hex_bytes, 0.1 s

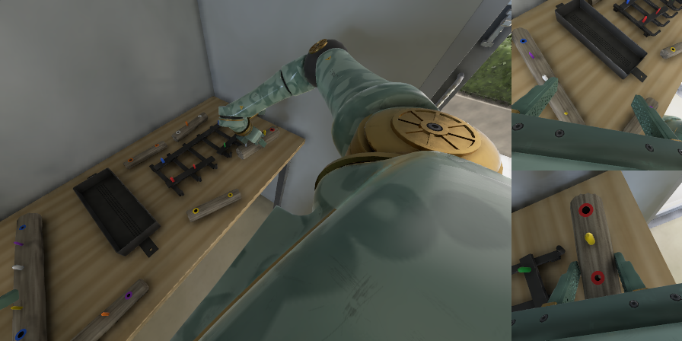R 11 522 564, 41 83 38, 68 0 -73, 51. L -510 411 31, 8 72 69, 99 0 -12, 110. Base. Head -53 52. Camera 601, 0 79 61, 100 0 0

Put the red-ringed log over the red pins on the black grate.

8AD7D27018348087B9A01800800800800800800000800800800800800
